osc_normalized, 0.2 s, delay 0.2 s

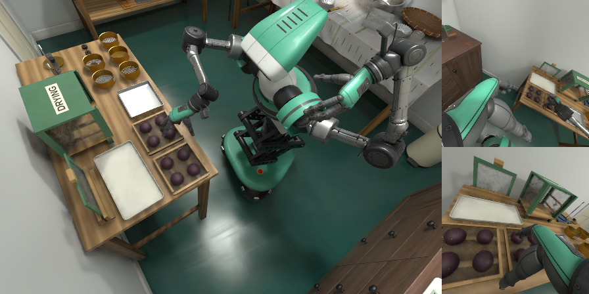R 587 49 91, 17 19 -97, 94 -33 10, 96, tips 15 -12 123, 23 105 124, 6 106 126, -10 40 66, -21 39 60. L 244 286 432, 46 -63 -63, -65 -72 24, 96, tips 15 12 123, 21 -106 124, 4 -106 125, -13 -107 122, -28 -104 102. Base. Camera 699 576 891, -27 -43 -86, -91 41 8

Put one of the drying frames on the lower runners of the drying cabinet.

[-0.003, -0.044, -0.010, -0.030, -0.011, 0.049, -0.48, 0.001, 0.043, -0.005, 0.003, -0.035, 0.002, 0.000, -0.043, -0.002, 0.000, 0.000, 0.000, 0.000, 0.000, 0.000, 0.000, 0.000, 0.000, 0.000, 0.000, 0.000, -1.00, 0.000, 0.000, 0.000, 0.000, 0.000, 0.000, 0.000, 0.000, 0.000, 0.000, 0.000, 0.000, 0.000, 0.000, 0.000, 0.000, 0.000, 0.000]
